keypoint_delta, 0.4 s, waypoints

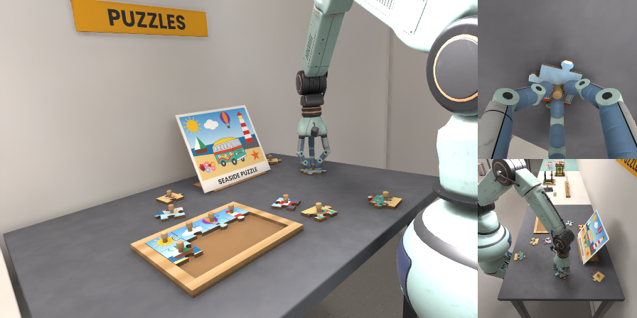R 215 261 950, 0 100 -1, -79 1 62, 17, tips 0 -15 147, 15 9 147, -15 8 147. Base. Camera 292, -2 23 97, 100 8 0

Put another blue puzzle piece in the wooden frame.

R500502500487501511513500490t500508497i491494496m509495496 B500500500
